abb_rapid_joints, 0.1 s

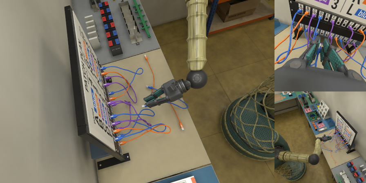R joints 114 49 47 117 13 64 114, 861 -282 993, 93 -15 -34, -17 -99 -2, 13. Torso joints 631. Base. Camera 981 38 1757, -11 -46 -88, -89 43 -12
MoveAbsJ [113.8,49.2,46.7,116.8,12.6,63.6,114.3], vmax, fine, tool0;
g_MoveTo 12.5;
Set_torso [630.6];
Set_base [0.0,0.0,0.0];

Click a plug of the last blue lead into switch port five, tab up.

MoveAbsJ [111.5,46.8,46.7,110.5,12.2,61.3,114.4], vmax, fine, tool0;
g_MoveTo 0.0;
